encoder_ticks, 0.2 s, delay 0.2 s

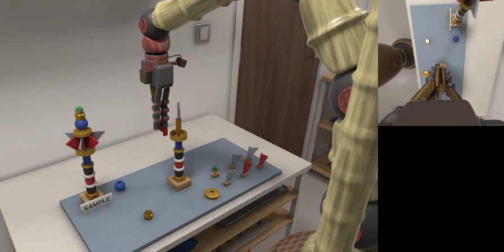R joints -10 9 18 88 0 65 -83, 592 104 1056, 0 0 -100, 100 7 0, 4. Torso joints 139. Base. Camera -172 520 1471, 74 -51 -44, -56 -83 1
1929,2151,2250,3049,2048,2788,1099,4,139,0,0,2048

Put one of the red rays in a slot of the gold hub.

1957,2147,2252,3053,2047,2786,1083,0,139,0,0,2048
